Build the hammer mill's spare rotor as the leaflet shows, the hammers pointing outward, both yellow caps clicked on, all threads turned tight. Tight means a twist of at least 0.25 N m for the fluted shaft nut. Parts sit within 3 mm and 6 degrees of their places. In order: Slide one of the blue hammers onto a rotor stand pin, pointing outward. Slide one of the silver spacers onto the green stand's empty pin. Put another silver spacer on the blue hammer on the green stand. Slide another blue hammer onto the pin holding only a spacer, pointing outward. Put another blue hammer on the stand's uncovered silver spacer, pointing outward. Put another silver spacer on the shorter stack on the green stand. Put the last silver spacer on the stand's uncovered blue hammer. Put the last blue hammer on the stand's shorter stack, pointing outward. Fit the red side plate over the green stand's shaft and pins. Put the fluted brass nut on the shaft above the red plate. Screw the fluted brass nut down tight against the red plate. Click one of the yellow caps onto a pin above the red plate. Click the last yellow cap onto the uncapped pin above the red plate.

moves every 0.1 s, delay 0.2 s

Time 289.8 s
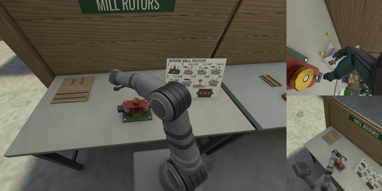C549 R502623370553583482531501595056t513505605i518574605m503574606e518556296 E494549

R544543544502484511500
R538547536501487509500
R532547529501489508500
R523540519501492505500
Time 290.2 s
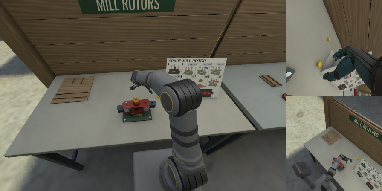C549 R516635386544589494512501599056t513505605i518574605m503574606e525556299 E494549

R516531511501495503500
R509519505
R504510502
hold
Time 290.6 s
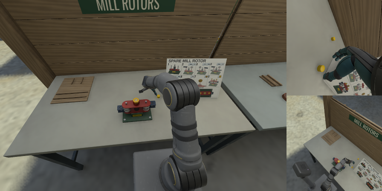C549 R524648393540592498503501600056t513505605i518574605m503574606e528560305 E494549

R501501500
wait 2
R502503500t500504500i500495500m500495500
R503507500t500510500i500490500
R505514500i500494500m500495500
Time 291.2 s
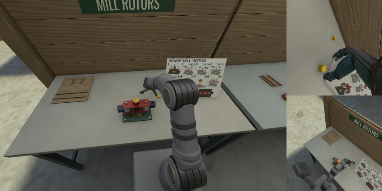C549 R525650393539592499503500600056t513505605i518574605m503574606e528561306 E494549

R507518501t500503500i500495500m500494500
R508520501500500501500t500503500i500497500
R509519500t500506499i500494499m500497499
R508517500t500501500i500498500m500498500
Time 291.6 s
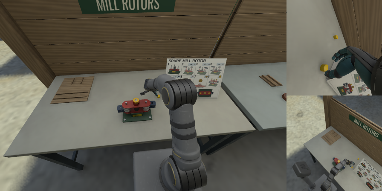C549 R526654393539592499503500600041t513513605i518566605m503568606e527562308 E494549

R507515500t500506499i500495499m500496499
R506512500t500499500i500502500m500499500
R504507500
R502504500
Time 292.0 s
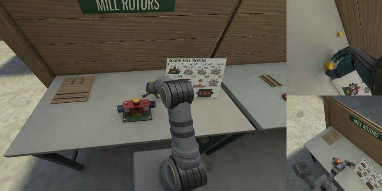C549 R528660393539592498503501600034t513516605i518562605m503564605e526564310 E494549

hold
hold
hold
Rt500505500i500496500m500495500
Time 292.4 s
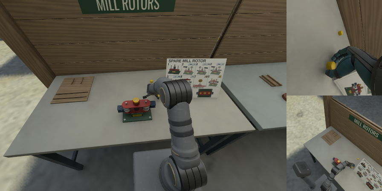C549 R529662393539592498503500600035t513516604i518564605m503563605e526565311 E494549

hold
Ri500496500m500495500
Rt500504500i500496500m500495500
Rt500504500i500496500m500495500
Rt500504500i500496500m500495500
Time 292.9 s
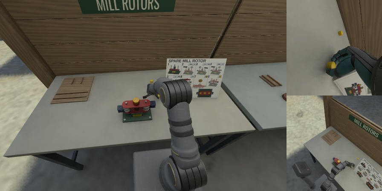C549 R529662393539592498503500600026t513520604i518560605m503558605e526565311 E494549

Rt500504500i500496500m500495500
Rt500499500i500496500m500499500
hold
Rt500502499i500501500m500498499
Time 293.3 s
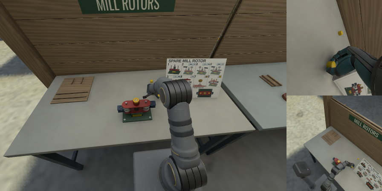C549 R529662393539592498503500600019t513523605i518556605m503554606e526565311 E494549

Rt500508499i500499500m500497499
Rt501512498i500497499m500496499
Ri500495499m500496499
Ri500494498m500494498
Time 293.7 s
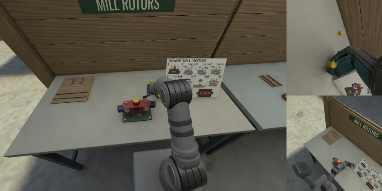C549 R529662393539592498503500600019t513523605i518555605m503554606e526565311 E494549

Rt500509497
hold
Rt500507498i499497499m501496498
Rm501496499
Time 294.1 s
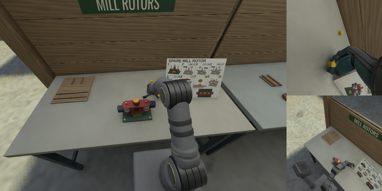C549 R529662393539592498503500600017t513524605i518554605m503553606e526565311 E494549

R501497500
R501493500
R501483500
R500472499
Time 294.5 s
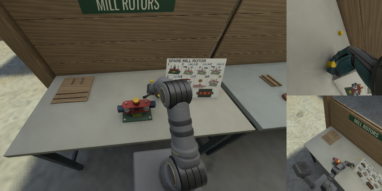C549 R529662393539592498503500600018t513524604i517554605m503553606e526565311 E494549

R496461497
R491453494
R479449488500499500500
R467448480500498500500
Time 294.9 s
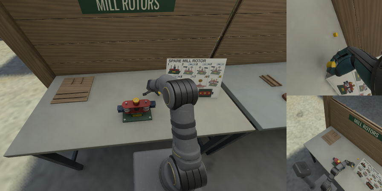C549 R529652393539592499503500600018t513524604i517554605m503553606e528561307 E494549

R455452472499497501500
R446456465499496501500t500508498i500496499m500495498
R442462461499496501500t500509498i500495499
R439467458499495501500t500510498
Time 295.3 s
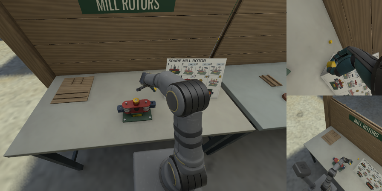C549 R517635386538592500500500600018t513524604i517554605m503553606e529554297 E494549

R438473456499496501500
R438479454499496501500
R439488454499496501500
R443497455499496500500t500509498i500496499
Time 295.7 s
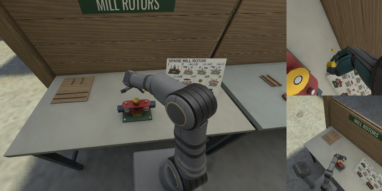C549 R496624372537593501495501600017t513524605i518554605m503553606e526550287 E494549

R451507461499496500500t500508498
R463514470
R477515482500498501500
R489513491t500509498
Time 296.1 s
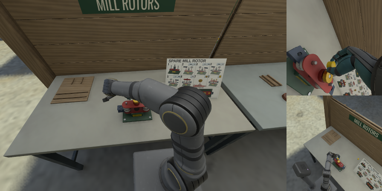C549 R477623357537593502490501600017t513524605i518554605m503553606e523549284 E494549

R497508497e500502505
hold
hold
hold
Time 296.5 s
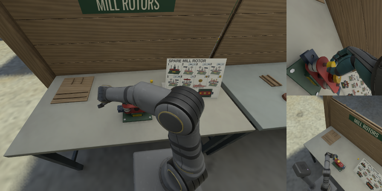C549 R473628353536593503489501599017t513524605i518554605m503553606e520550285 E494549

hold
R501500501
R501501502
R501503502
R501504502
R501505502
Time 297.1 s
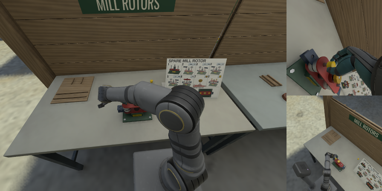C549 R473628353536593503489501599017t513524605i518554605m503553606e521550286 E494549

R501506501
R501506501
R501506500
R501506501t500507498i499497499
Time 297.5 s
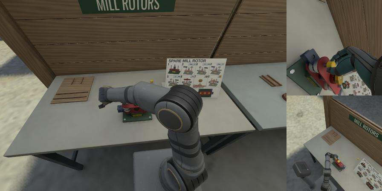C549 R473630354536593503489501599017t513524605i518554605m503553606e520551287 E494549

R501506501
R501506501
R501505500
R502504500
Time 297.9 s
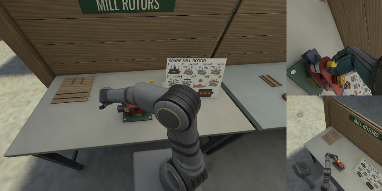C549 R473632354536593503489501599018t513523605i517554605m503553606e520551288 E494549

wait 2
Rt500508498i500496499
Rt500509498
Rt500510497i500495499m501495498
Rt500505499i500498500m500497499
Rt500499500i499500500m499500500
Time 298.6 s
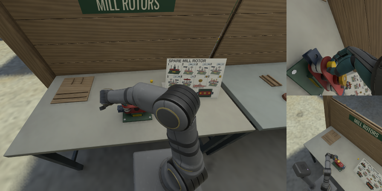C549 R473633354536593503489501599017t513524604i518554605m503553606e520551288 E494549

Ri500501500m500501500
Rt500498500i500502500m500502500
Rt500498500i500503500m500503500
Rt500497500i500503500m500503500
Rt500494500i500507500m500508500
Rt500495500
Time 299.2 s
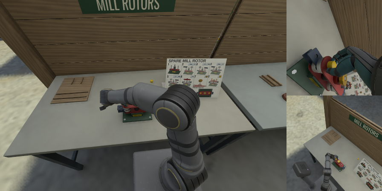C549 R473633354536593503489501599023t513521605i517557605m503555606e520551288 E494549

Rt500497500
hold
hold
hold
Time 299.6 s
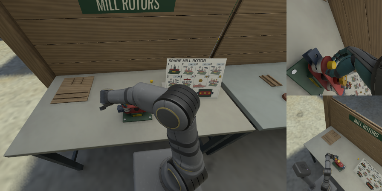C549 R473633354536593503489501599034t513516605i517563605m503563606e520551288 E494549

R501495501i500499500
R500490501
R500486505
R500486509
R500490515
R499496517
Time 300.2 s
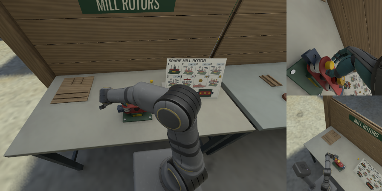C549 R473631354536593503489501599034t513516605i517563605m503563606e520551287 E494549

R499500514
R500501508
hold
Rt501503500
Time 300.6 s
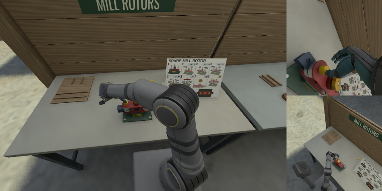C549 R472628359536593503489501599036t512514605i517563605m503563606e519552289 E494549

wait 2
R501502501
R501504501t502503499
R501506501
R502507501
R502508501t504504500
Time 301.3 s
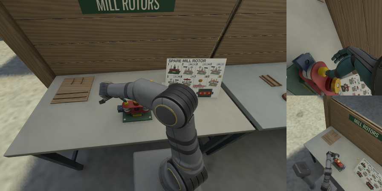C549 R472629360536593503489501599035t511515605i517563605m503563606e519552290 E494549

R502509501
R502511501
R503512502t506505501
R503513502t508505501
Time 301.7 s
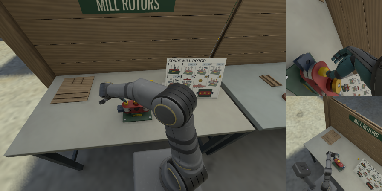C549 R472629360536593502489502599035t510515604i517563605m503563606e519553291 E494549

R504515502t509505501
R504516502t510506501
R501501502500500500500t512506501
R501500502t513506501
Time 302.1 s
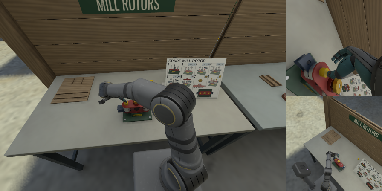C549 R471630360536593502489502599035t508515604i517563605m503563606e518553292 E494549

Rt514506500
R500502501t513507499
hold
hold
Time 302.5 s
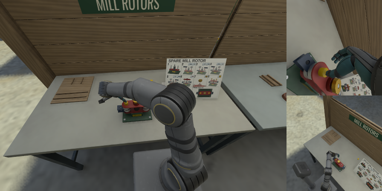C549 R471629360536593501489504599035t511515605i517563605m503563606e518553291 E494549

R502501498
R503500493
R504502487
R503505482t506502500
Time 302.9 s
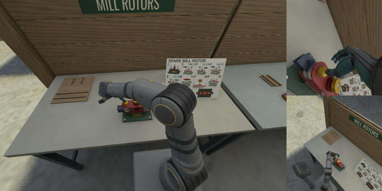C549 R472629359536593501489503599032t515518604i517563605m503563606e519553291 E494549

R502508485t504498500
R501510490t502493501
Rt499491502
Rt495493501
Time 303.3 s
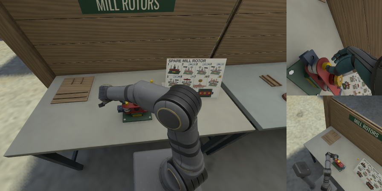C549 R473630354536593502489502599026t520524603i517563605m503563606e520551288 E494549

Rt493496500
Rt494498500
hold
R501501500t498503500i500498500m501496499
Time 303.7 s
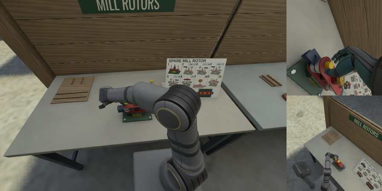C549 R473631354536593502489502599034t515516604i517563605m503563606e520551287 E494549

R502503500t499505500i500495500m501494499
R502505500
R502505500501500500500t500505500i500495500m500495500
R502504500t500504500i500495500m500496500
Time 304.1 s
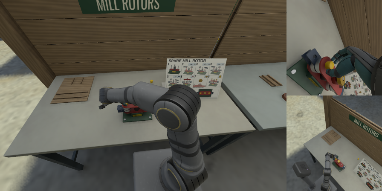C549 R473632354536593502489502599027t513519604i517560605m504559605e520551287 E494549

Rt500504500i500495500m500496500
Rt500502500i500497500m500496500
Rt500499500i500501500m500496500
Rt500504499i500497499m500500499
Rt501509498i500494498m500499499
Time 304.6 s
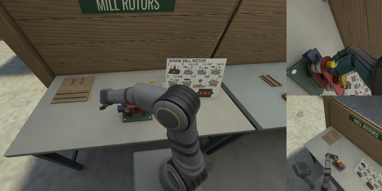C549 R473633354536593503489501599019t513522605i517555606m504554605e520551288 E494549

Ri500493498
hold
Rt500508498m500498500
hold
Rt500509498m500497499
Ri500493499
hold
Ri499493498
Rt501510497
R501499501i499493498
R501498501
Ri500492498
Rt501511497
Rt501512497m500497499
hold
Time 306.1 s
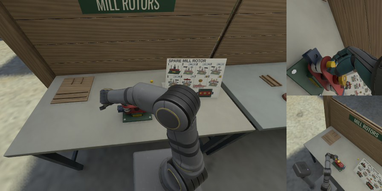C549 R473633354536593503489501599018t513524605i518554605m503553605e520551288 E494549

hold
Rt500506499i500496499m500499500
Rt500500499i499500500m500501500
Rt500499500i500501500
Rt500499500i500502500m500502500
Rt500498500i500502500m500503500
R501499500t500498500i500503500m500503500
Rt500494500i500506500m500507500
Rt500496500
hold
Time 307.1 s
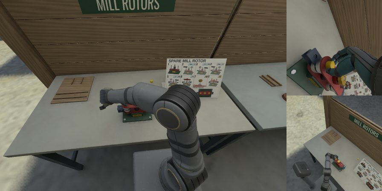C549 R473632354536593503489501599025t513520605i518558606m503557605e520551288 E494549

hold
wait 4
R501496500t500498500i500501500m500502500
R502492501
R504487506500502502500
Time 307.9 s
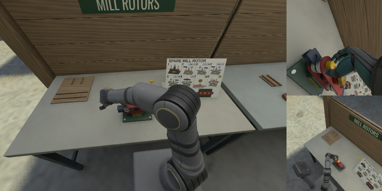C549 R473632354536593503489501599033t513517605i518562606m503562605e520551287 E494549

R508485514500505505500
R515489528500511509500
R522497541500516514500
R530507554501522519500
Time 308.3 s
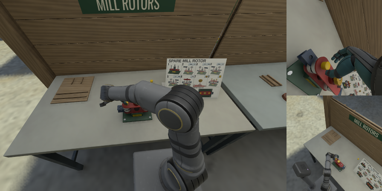C549 R474628356533594502492501600036t513515604i518563606m503564605e521551287 E494549

R535513562503525522500
R539517566505526523500
R541519567507526522500
R542519566509527522500
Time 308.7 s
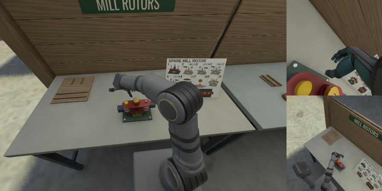C549 R483631374512599497518501598036t513515604i518563606m503564605e522553292 E494549

R543519565510527521500
R544519563512527520500
R544520562513526519500
R544520561515526518500
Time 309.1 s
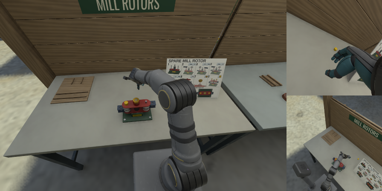C549 R496637397487599507547500588036t513515604i518563606m503564605e524559303 E494549

R544520560516525517500
R541520555516523515500e501536529
R535519548514520512500
R527517536510515508500
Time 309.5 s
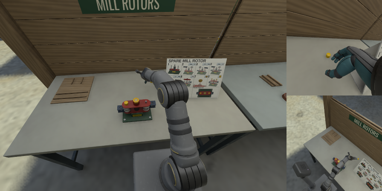C549 R511644418472592529571500570036t513515604i518563606m503564605e525569314 E494549

R518513524507509505500
R509509513
R504505506502502501500
hold
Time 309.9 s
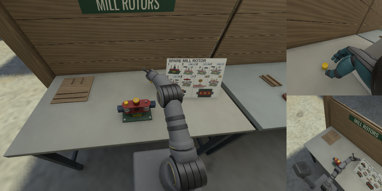C549 R519649430469585543582500557036t513515604i518563606m503564605e526580321 E494549

R501501501
hold
hold
hold
